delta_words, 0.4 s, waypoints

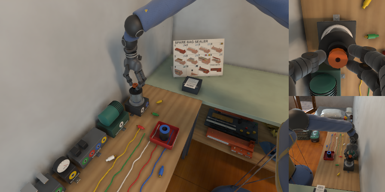R -81 523 733, 1 100 0, 82 -1 -58, 37, tips 0 -31 177, 15 29 178, -15 29 178. Camera 725, -3 64 76, 100 5 0

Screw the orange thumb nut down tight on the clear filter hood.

R near 1 ccw 49t500500500i500500500m500500500
